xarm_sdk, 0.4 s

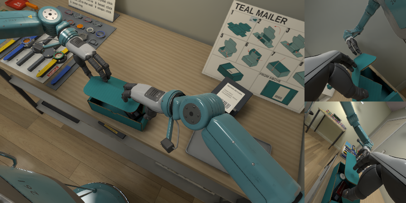R 411 -104 181, 7 32 -94, 21 92 33, 61, tips 15 9 125, 21 85 125, 4 85 125. L 466 74 153, -19 -49 -85, 5 86 -51, 66, tips 14 -6 125, 21 -89 125, 4 -85 125. Base. Camera 184 -244 652, 48 20 -86, 43 -90 4
right.set_servo_cartesian([410.7, -104.5, 180.6, 160.7, 0.0, 167.2])
right.set_gripper_position(544)
right.move_thumb(15.2, 8.6, 124.5)
right.move_index(21.0, 84.8, 125.3)
right.move_middle(4.0, 85.3, 125.1)
left.set_servo_cartesian([465.8, 73.7, 153.2, -149.0, -7.7, 171.9])
left.set_gripper_position(585)
left.move_thumb(14.4, -5.8, 124.6)
left.move_index(20.8, -89.1, 125.4)
left.move_middle(4.4, -84.7, 125.4)
base.move(0.0, 0.0, 0.0)

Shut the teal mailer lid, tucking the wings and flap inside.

right.set_servo_cartesian([393.2, -70.7, 179.3, 163.4, 3.4, 158.1])
right.set_gripper_position(545)
right.move_thumb(15.2, 8.7, 124.4)
right.move_index(20.9, 85.0, 125.3)
right.move_middle(3.9, 85.5, 125.1)
left.set_servo_cartesian([465.8, 73.9, 152.8, -149.2, -7.7, 171.9])
left.set_gripper_position(574)
left.move_thumb(14.1, -6.2, 124.6)
left.move_index(20.3, -85.5, 125.8)
left.move_middle(4.5, -84.4, 125.4)
base.move(0.1, -0.1, 0.0)
